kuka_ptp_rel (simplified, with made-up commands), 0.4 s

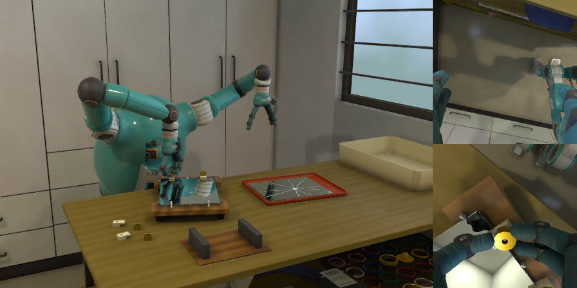R joints 153 63 -106 132 -67 66 153, 357 -89 64, 1 1 -100, -47 88 0, 18, tips 0 -20 129, 12 14 129, -12 17 131. L joints 127 137 -70 127 -61 109 -67, 269 450 171, -1 0 -100, 0 -100 0, 126, tips 0 75 145, 12 -74 147, -12 -74 147. Torso joints 340. Base. Camera 1829 -1001 640, -77 59 -26, 61 79 0

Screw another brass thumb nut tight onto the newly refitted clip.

R: PTP_REL {A1 0.00, A2 0.08, A3 0.01, A4 0.07, A5 -0.02, A6 0.00, A7 0.01}
R: GRIP(30.2)
R: SET_thumb({thumb_x 0.0, thumb_y -3.6, thumb_z 0.6})
R: SET_index({index_x 0.0, index_y 7.6, index_z 1.1})
R: SET_middle({middle_x 0.0, middle_y 4.4, middle_z 0.1})
L: PTP_REL {A1 0.02, A2 0.01, A3 0.07, A4 0.06, A5 0.05, A6 0.03, A7 0.08}
